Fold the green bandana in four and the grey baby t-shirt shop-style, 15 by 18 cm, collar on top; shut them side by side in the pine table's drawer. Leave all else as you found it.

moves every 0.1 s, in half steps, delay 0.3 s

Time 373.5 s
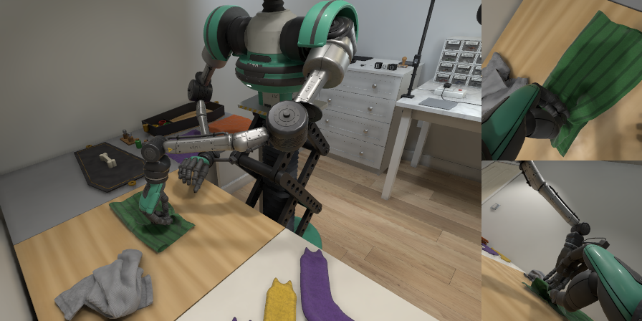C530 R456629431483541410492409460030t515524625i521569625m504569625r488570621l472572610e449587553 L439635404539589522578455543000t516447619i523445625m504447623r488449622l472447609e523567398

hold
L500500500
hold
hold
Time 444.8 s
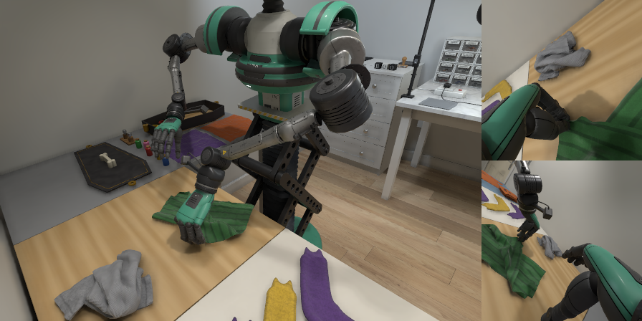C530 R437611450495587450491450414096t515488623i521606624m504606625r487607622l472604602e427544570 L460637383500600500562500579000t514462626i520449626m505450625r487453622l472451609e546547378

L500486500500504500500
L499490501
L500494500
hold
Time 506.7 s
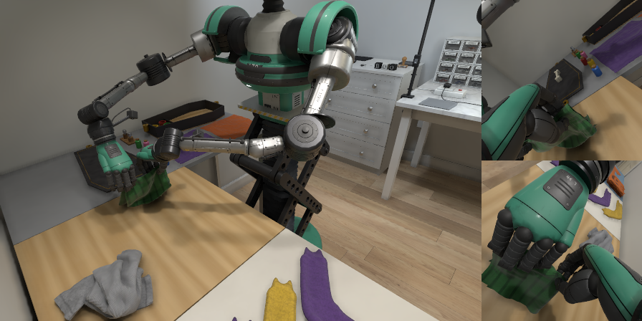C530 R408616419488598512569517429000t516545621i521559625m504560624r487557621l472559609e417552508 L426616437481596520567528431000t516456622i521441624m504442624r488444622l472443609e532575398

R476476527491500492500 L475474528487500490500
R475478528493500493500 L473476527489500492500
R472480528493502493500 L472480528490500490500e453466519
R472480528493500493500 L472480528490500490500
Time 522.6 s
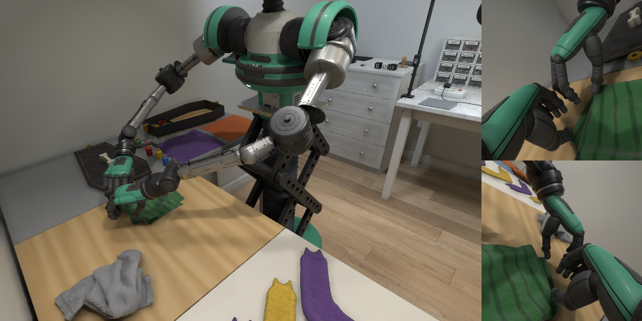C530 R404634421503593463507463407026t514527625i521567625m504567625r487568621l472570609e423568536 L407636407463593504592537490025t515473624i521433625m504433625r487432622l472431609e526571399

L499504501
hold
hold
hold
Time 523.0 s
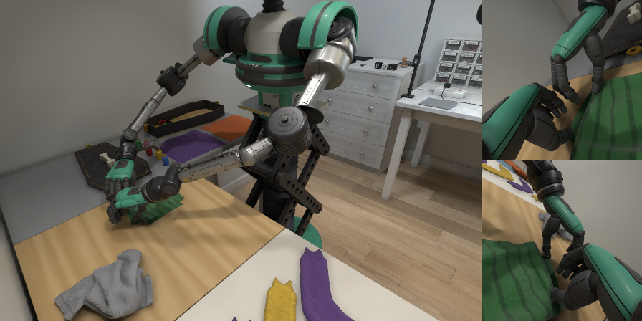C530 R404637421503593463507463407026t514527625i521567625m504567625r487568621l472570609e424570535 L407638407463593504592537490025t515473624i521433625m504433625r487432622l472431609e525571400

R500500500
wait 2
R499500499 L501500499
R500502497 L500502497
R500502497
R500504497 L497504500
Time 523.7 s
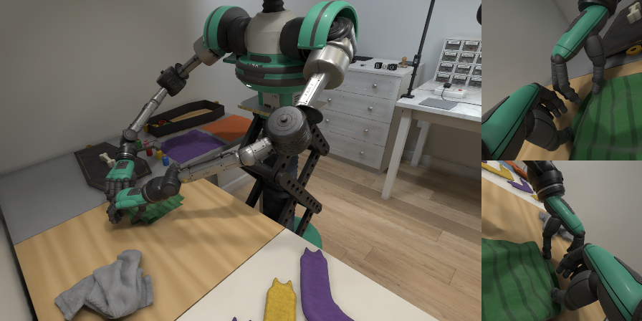C530 R404637421503593463507463407026t514527625i521567625m504567625r487568621l472570609e424570535 L407639407463593504592537490025t515473624i521433625m504433625r487432622l472431609e525571400

R499504499
R499504499 L500506500t500501501
R497504497 L499506499
L499506499
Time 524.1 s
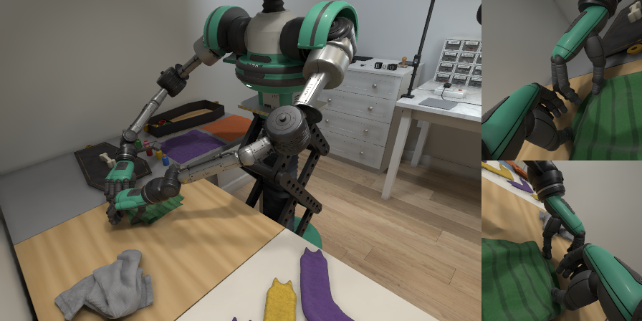C530 R404638421503593463507463407026t514527625i521567625m504567625r487568621l472570609e424571534 L407639406463593504592538490025t515473624i521433625m504433625r487432622l472431609e524571400

R500502497 Lt500504501
hold
L501506501t499505501
Rt501500500 Lt499506501
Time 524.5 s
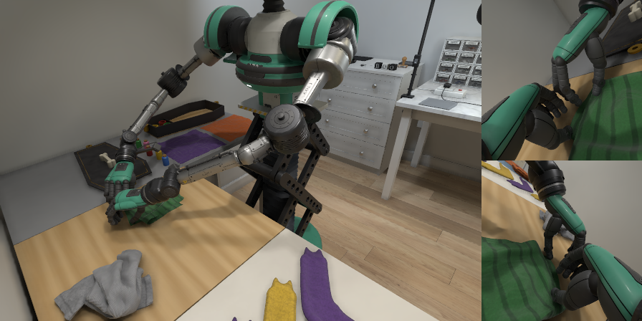C530 R404638421503593463507463407026t514527625i521567625m504567625r487568621l472570609e425572534 L407639406463593504592537491023t516471624i521433625m504433625r487432622l472431609e523570400

hold
Lt499507501
Rt500499500
Lt499507501
Lt499507501
R499502501 Lt499508501
hold
R497502503
R494502503 Lt498508501
R493502504 Lt498509501
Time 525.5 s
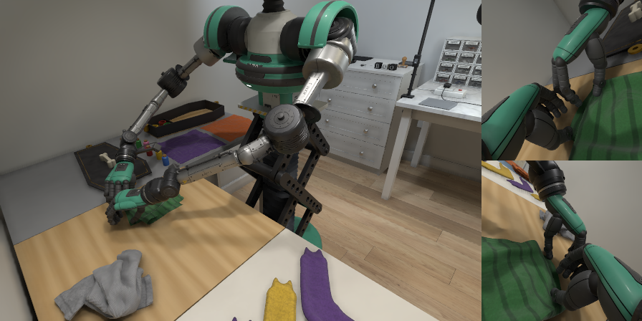C530 R404638421502593463507463407026t515526624i521567625m504567625r487568621l472570609e425572534 L406639406463593504592538491024t515472624i521433625m504433625r487432622l472431609e523570400

R494502506
R494502506
R494502506 Lt499509502
R493502507
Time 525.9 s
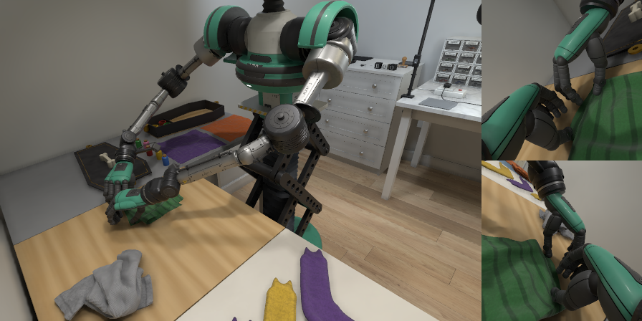C530 R403639421502593463507463407025t515527624i521567625m504567625r487568621l472570609e425572534 L406639406463593504592538491025t515473624i521433625m504433625r487432622l472431609e523570400

R493500507
R492500509t499497500
R492500509
R490500510t499497500
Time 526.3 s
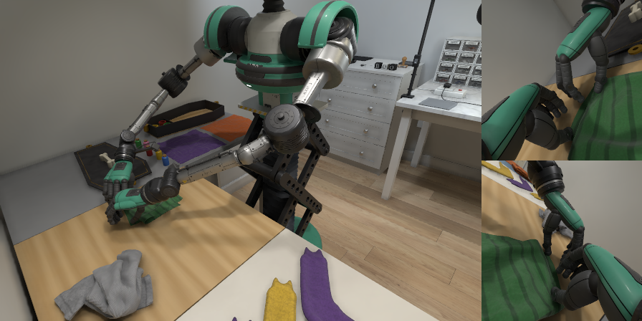C530 R402639423503593463507463407024t516528624i521567625m504567625r487568621l472570609e425572535 L406639406462593504592538491025t515473625i521433625m504433625r487432622l472431609e523570400

R489500511 Lt499509501
R489502511t499497501
R490502510
R492502509 Lt499510501
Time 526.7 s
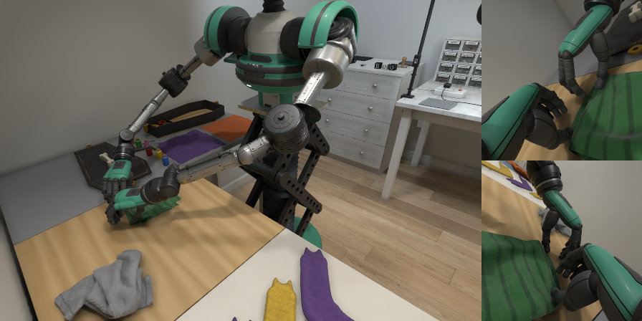C530 R400638425502593463507463407026t515527624i521567625m504567625r487568621l472570609e425572536 L406639406463593504592538491025t515473625i521433625m504433625r487432622l472431609e523570400

R493502507t498496501
R496502504
Lt499510500
R499502499t498496500
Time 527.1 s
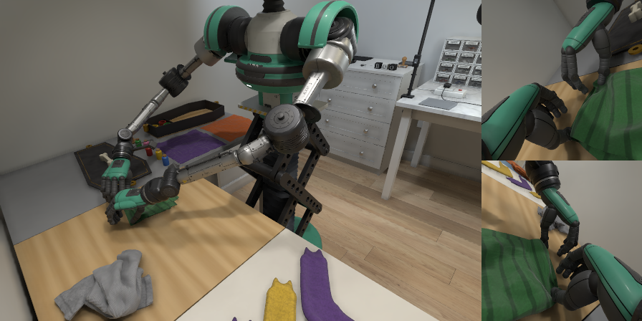C530 R398638427502593463507463407025t515527624i521567625m504567625r487568621l472570609e425572537 L406639406462593504592538491025t515473625i521433625m504433625r487432622l472431609e523570400

Rt498495500
L503508500
hold
Lt499509502
Rt499496501
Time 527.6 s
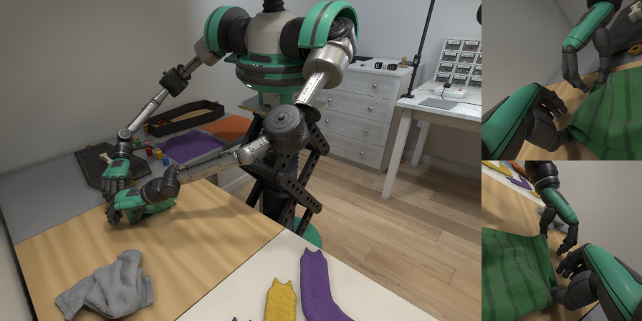C530 R398638427502593463507463407026t515526624i521567625m504567625r487568621l472570609e425572537 L406639406462593504592538491026t515474624i521433625m504433625r487432622l472431609e523570400

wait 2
R499498499e496494501 L504506499
R500496500e496492501 L503504497
R500490500e494492503 L504498496
R501484499e494492506 L503494494t499511501i500497500m500497500r500496500l500496500
R499480499499502499500t500501500e493488507 L506488494500498500500t499514500i500493500m500493500r500493500l500492500e507496490
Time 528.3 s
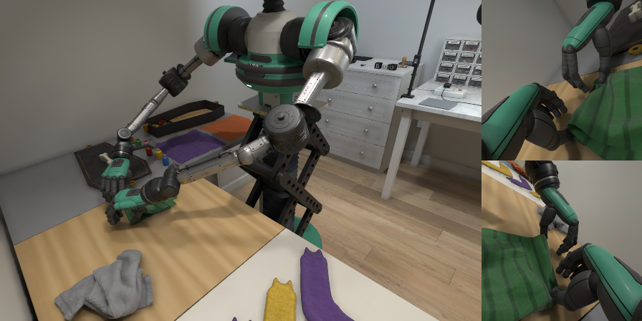C530 R398638427502593463507463407027t515525625i521567625m504567625r487568621l472570609e425572537 L406639406463593504592538491027t515475625i521433625m504433625r487432622l472431609e523570400

R499476499499506499500t501503500 L506482491500496500500e513498490
R497470500500510500500 L508474489500492500500e524510493
R494466503500512500500 L511470486500488500500t501495499e533524496
R490458504499514501500 L515458476500484500500t501491499
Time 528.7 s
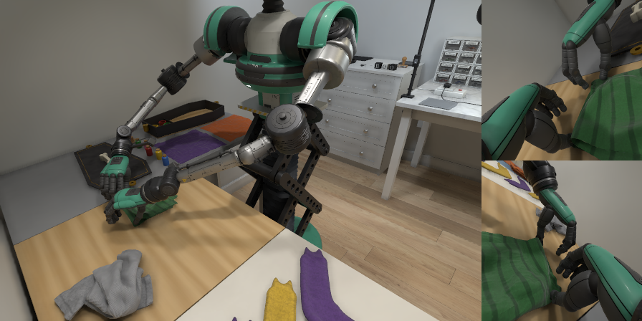C530 R398635427503593463505463407029t514523625i521567625m504567625r487568621l472570609e424570538 L407637405463593503592537491043t514486625i521428625m504428625r487427622l472425609e524570399

R489454506499514501500 L520452472500486500500
R486452506500512500500 L522452469500488500500t500496500
R487456504500510500500 L522456472500490500500
R490464504500508500500 L518464479500490500500
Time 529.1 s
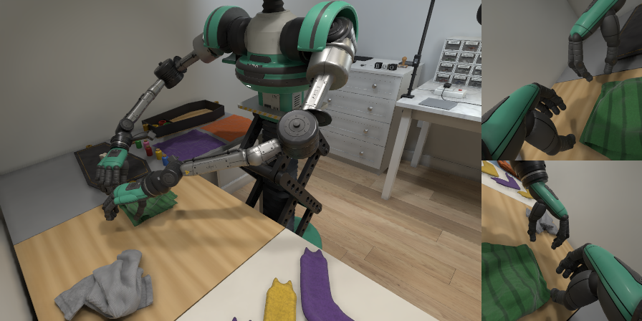C530 R396628428499593462497462407026t515526625i521567625m504567625r487568621l472570609e421564541 L409630401463593500593537499043t515483624i521426625m504426625r487426622l472423609e530573397

R493474504500506500500 L511474486
R496486501 L507488493
hold
L500500500
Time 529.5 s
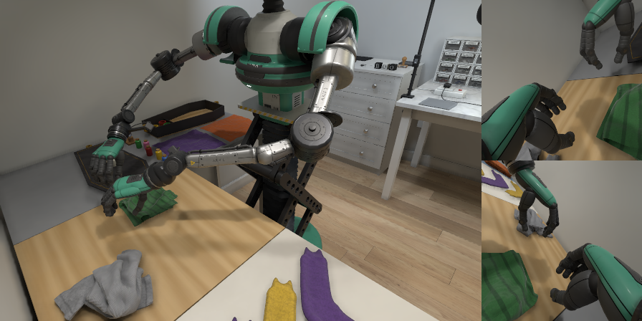C530 R394620428496593463491462408026t515526625i521567625m504567625r487568621l472570609e418556544 L413622396463593497593537506040t515481624i521426625m504426625r487426622l472423609e537574395

hold
hold
R507500501501504499500t500496499i500505500m500505500r500505500l500505500 L507496493500498497500t500505500i500495500m500495500r500495500l500495500
R513500501504508499500t500490499i500511500m500511500r500510500l500510500 L514494486501494496500
R523498503508512497500t500485500i500515500m500515500r500513500l501512500 L524490473501492493500
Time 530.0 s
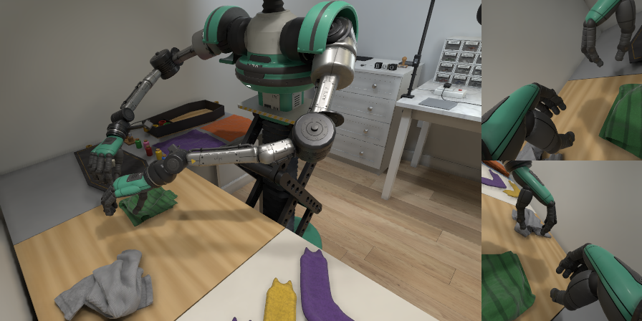C530 R393619429496593463491463408026t515526625i521567625m504567625r487568621l472570609e418555545 L414621395463593497593537506040t515481624i521426625m504426625r487426622l472423609e538573394

R528500503510516496500t500483500i500517500m500517500r500515500l500515500 L531490469503492489500
R534504503513520496500r500513500l500511500 L537488457501490484500r500499500
R535506501514524497500t500493500r500508500 L542490452503488483500
R534506500514526497500l500502499 L542492449503488483500
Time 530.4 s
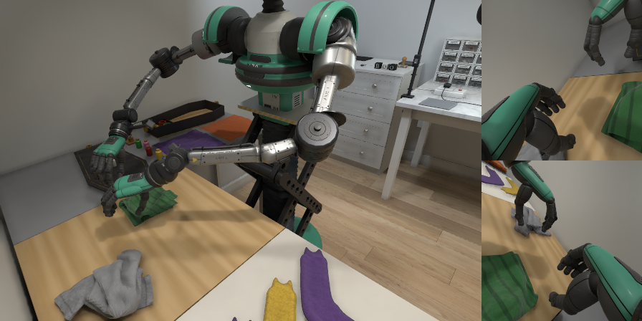C530 R395619429495594466486466407046t515517624i521578626m504578625r487577622l472579609e417554545 L416620392466594497593534509049t515485624i521421625m504421626r487421622l472418609e540573393

R533506501514528497500 L541494447504488482500
R533508498514526497500 L539496446503486480500
R531510500513526496500l500503499 L539498446503486480500
R531512497511524494500 L538502442503488483500
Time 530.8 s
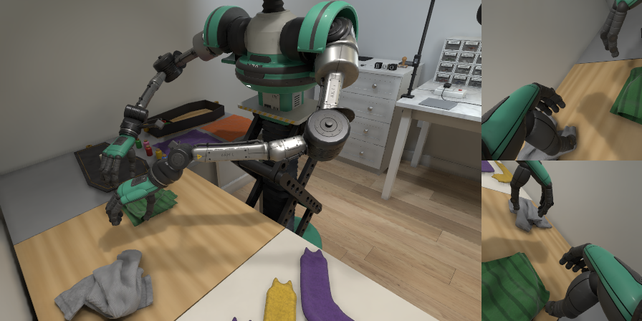C530 R402620430493597476471475408070t515504624i521589626m504589625r487590622l472590609e420559546 L425618383476597496596524517050t515486624i521421625m504421626r487420622l472418609e544570389

R533516498508520494500 L539506438506488483500
R531516497507518496500 L541514433506488483500
R531520497508520494500 L538516433506488483500e500482492
R528522497508520494500 L534522440504488484500e493484493
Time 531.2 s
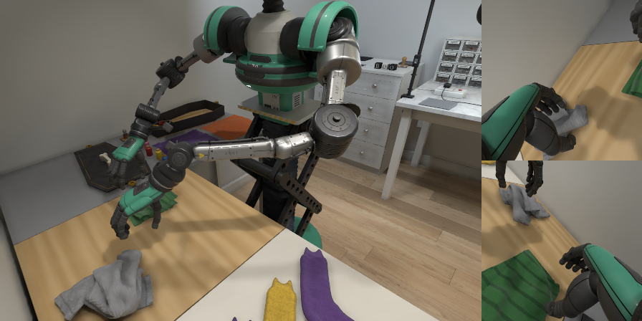C530 R408622430493599486454484413070t515504625i521589626m504589625r487590622l473590609e422565543 L433618372489599497596511526050t515486624i521421625m504421626r487420622l472418609e546566386

R524526498508520494500 L528524446504488484500
R517526500507518496500 L520528460506488486500
R510524499506514497500 L510528476504490487500
R504526499504508499500 L503534489503494492500
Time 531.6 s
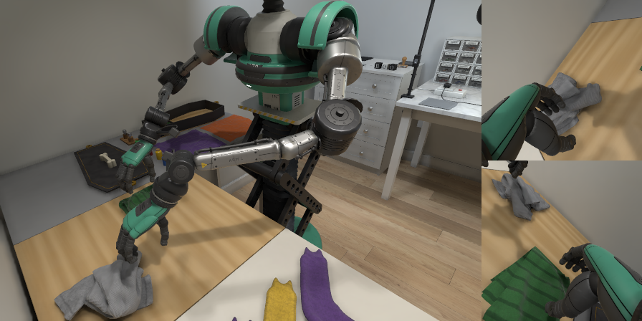C530 R415626430495600492442491419070t515504625i521589626m504589625r487590622l473591609e425570539 L441621359501600501594499534050t515486624i521421625m504421626r487420622l472418609e546563384

R501528499 L499540496
R501526501 L500544497
R501524501 L500542500
R500522500 L500534500
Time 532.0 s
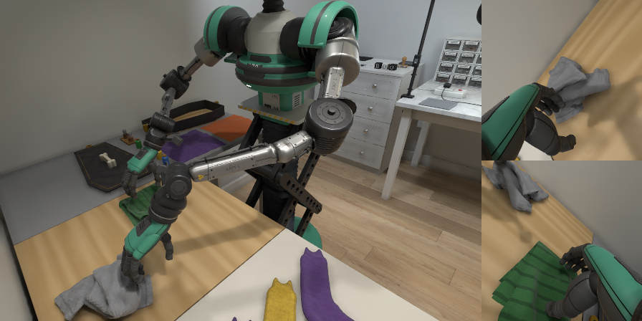C530 R417631430497600496434495425070t515504625i521589626m504589625r487590622l473591609e427574535 L444627354509599504591490540050t515486624i521421625m504421626r487420622l472418609e541563386

R500520500 L500526500
R500516500 L500520500
R500514500 L500516500
R500510500 L500512500
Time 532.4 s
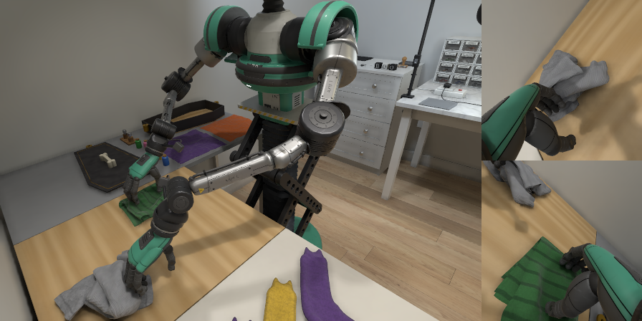C530 R417637430497600497433496425070t515504625i521589626m504589625r487590622l473591609e428576535 L444636353510599504591489540050t515486624i521421625m504421626r487420622l472418609e539565388

R500506500 L500508500
R500504500
L500502500
Lm501499500
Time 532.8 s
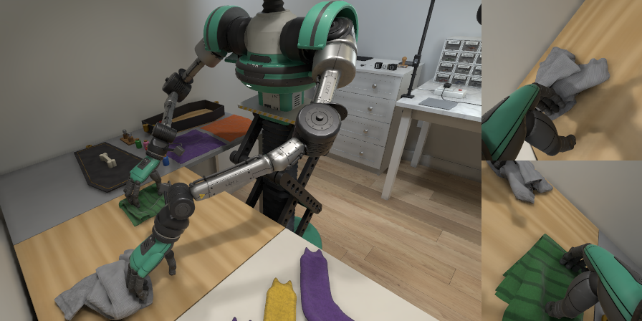C530 R417640430497600497434495425070t515504625i521589626m504589625r487590622l473591609e429577534 L444639353510599504591490540050t515486624i521421625m504421626r487420622l472418609e538567389

R500502500
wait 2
L501502501
R497502500t501501500 L504502504
R494502497 L507502507
R491502494 L509502508
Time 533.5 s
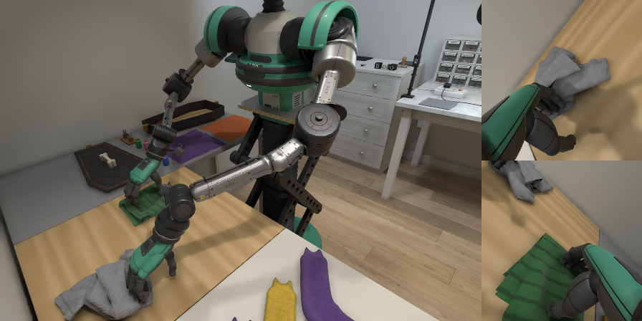C530 R417640430497600497433496425070t514504624i521589626m504589625r487590622l473591609e429577534 L444640353509599504591490540050t515486624i521421625m504421625r487420622l472418609e537567389

R490502493 L510502513i500500501
R489502492 L511502517
R484502490 L514502520501498499500m499500500
R483502489t500503500 L514504523501496499500
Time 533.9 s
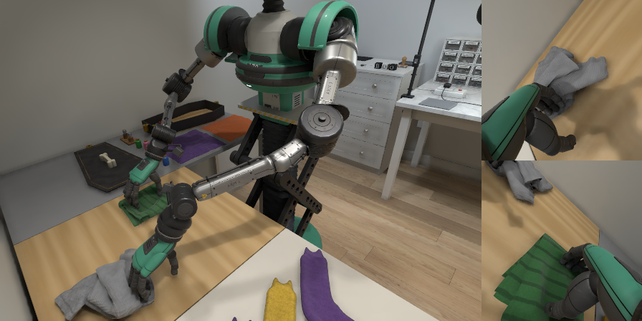C530 R416640429497600497433496426071t515503624i521589626m504589625r487590622l473591609e429577534 L445640354509600504591490540051t515486624i521421625m504420625r487420622l472418609e539567389

R482502487500502500500 L517504525
R480502486t500503500 L519504530500496497500m500501500
R477502483t500503500 L520504534500494497500i500501499
R474502483t500503500 L520504537501494499500i500502499e527502496
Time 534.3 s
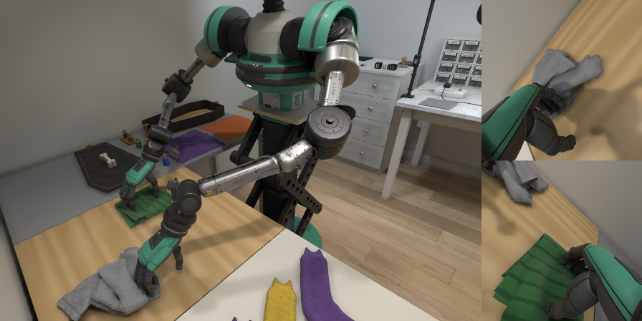C530 R414640427497600497433496426071t515503624i521589626m504589625r487590622l473591609e429577532 L447640358509600504590490541051t515486624i521420626m504420625r487420622l472418609e544568388

R473502482 L521504538501494499500e530500496
R473502482 L521504541
R472502480 L523504542500496500500m501500500
R472502480499502501500 L524502544501494499500
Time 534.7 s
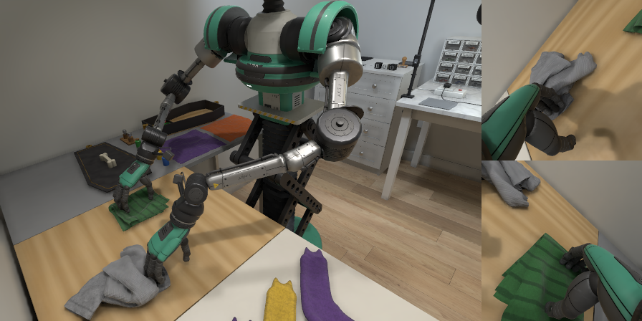C530 R410640424498600497433497426070t515504624i521589626m504589625r487590622l473591609e428577528 L451640364509599504589490545051t515486624i521420625m504421625r487420622l472418609e549569387

R470502479t499503501e494494477 L524502544501494499500
R470502479 L523502545501496499500
R472502480 L523504545501496499500
R472502480t500504500 L524502544501494499500
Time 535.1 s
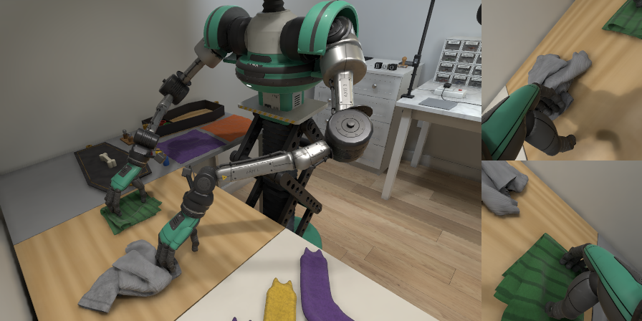C530 R404640421498600498432497426070t515504624i521589626m504589625r487590622l473591609e428576524 L455640372509600504587490548050t515486624i521421625m504421625r487420622l472418609e555570387

R472502480t500502500r500498500l500499500 L523502542501494499500
R472502480t500505500i500498500m500498500r500494500l500495500 L521504541501496499500
R473502482t501509500i500495500m500497500r500494500l500496500 L523504539501496499500m499499501
R474502480499502501500t501507500i500496500l499499499 L524504538501496499500
